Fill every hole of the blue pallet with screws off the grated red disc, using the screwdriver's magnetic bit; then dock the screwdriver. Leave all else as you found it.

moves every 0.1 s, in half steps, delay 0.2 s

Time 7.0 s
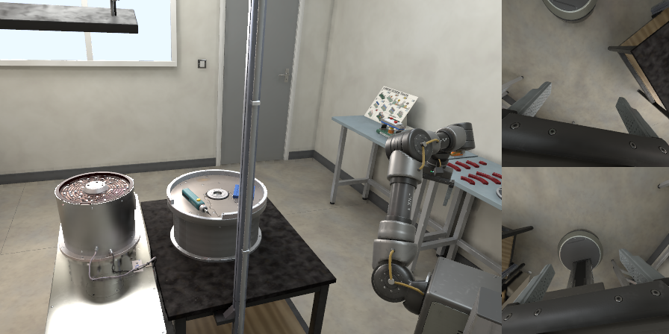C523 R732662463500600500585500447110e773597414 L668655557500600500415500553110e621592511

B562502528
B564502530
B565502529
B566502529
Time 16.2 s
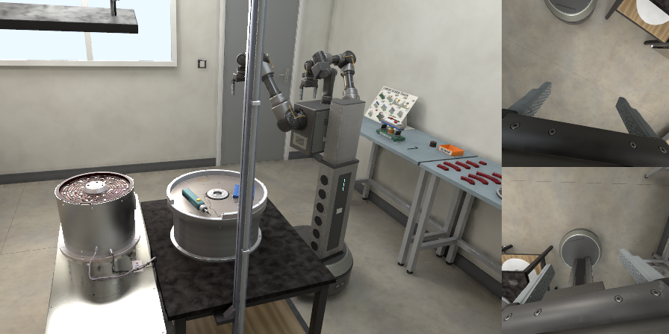C523 R603643884500600500582500557110e662580904 L492637862500600500418500442110e516576802

R500460500e500460500 L500458500e500460500
R500458500e500460500 L500458500e502460502
R500460500e500460500 L500460500e500460500
R500458498e500458500 L500458500e500460500
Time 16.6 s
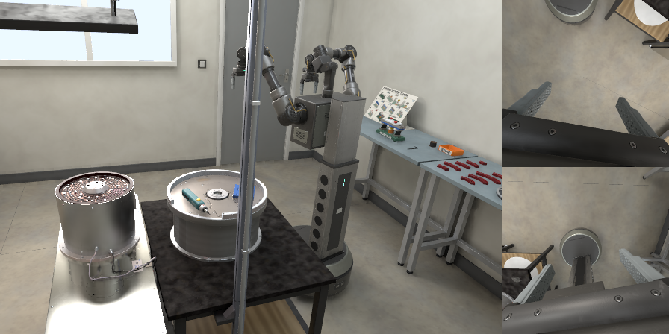C523 R603634884500600500582500557110e663571904 L492628862500600500418500442110e516567803

R500460500e500460502 L500460500e498460500
R500462500e500460502 L500462500e498460498
R500460500e500460500 L500460500e500458500
R500458500e500458500 L500458500e500458500
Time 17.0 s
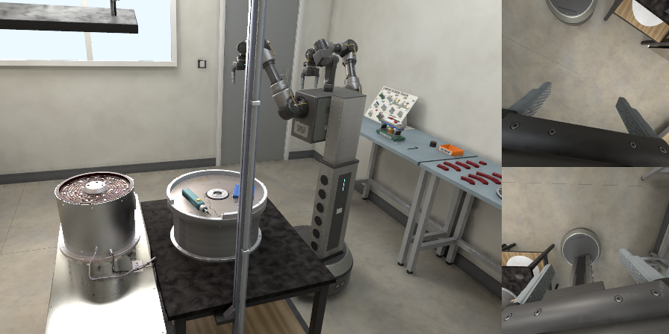C523 R603626884500600500582500557110e662563904 L492619862500600500418500442110e516558803

R500460500e500458500 L502458500e498458500
R500458500e500458500 L502458500e500458500
R500456500e500458500 L500458500e500458500
R500458498e500460502 L500460500e498458498
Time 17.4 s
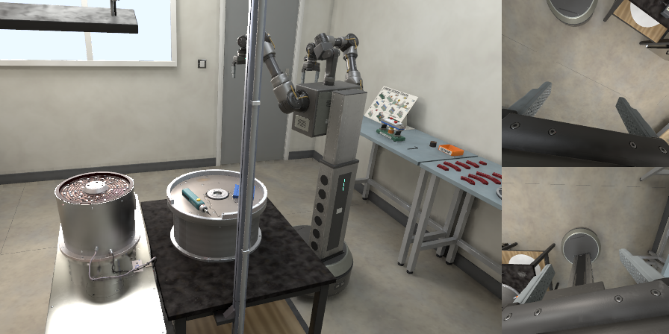C523 R603617884500600500582500557110e662554905 L492610862500600500418500442110e516549803

R500458498e500458500 L500458498e500458500
R500458500e500458500 L500456500e500458500
R502458500e500458500 L500456500e502458500
R502460500e500460500 L500460500e500460500
